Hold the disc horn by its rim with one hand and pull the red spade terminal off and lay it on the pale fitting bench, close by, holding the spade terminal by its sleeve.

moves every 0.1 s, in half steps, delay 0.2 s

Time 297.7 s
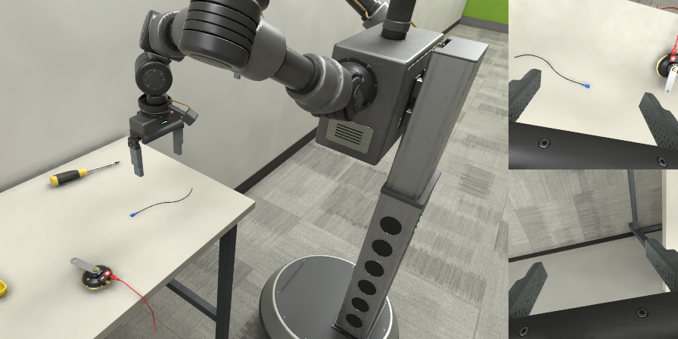C534 R507612549500600500443500418110e556531587 L459629438500600500443500418110e495538393

hold
R500504500 L500504500
R500518500e500518500 L500518500e500518500
R500536500e500536500 L500536500e500536500
R500552500e500552502 L500552500e500550500
R500558500e497554504 L500558500e496554499
R500554500e498550502 L500552500e498550500
R502550502e500548502 L502548500e498548500
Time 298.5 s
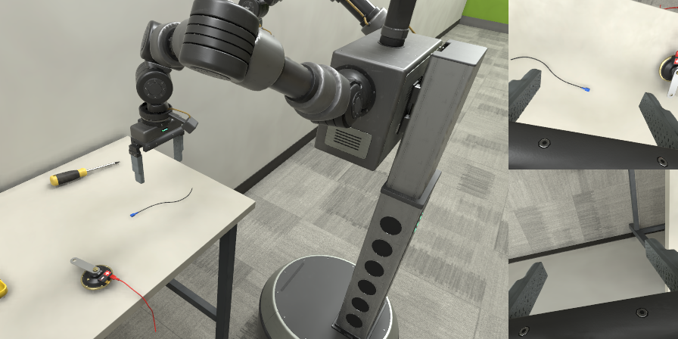C534 R507618549500600500443500418110e556537587 L458635438500600500443500418110e494544393

R502544500e500544500 L502542500e502544500
R502540500e502542500 L502542500e502544500
R500532500e505538497 L500532500e504540501
hold
hold
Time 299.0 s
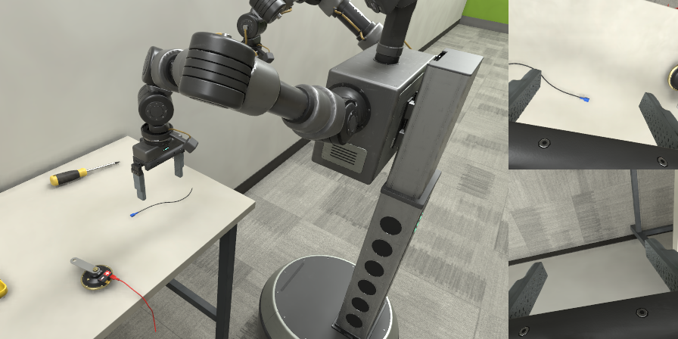C534 R508630549500600500443500418110e556548587 L459647438500600500443500418110e494555393

hold
hold
hold
L498502500500502500490
L493500493502514500500
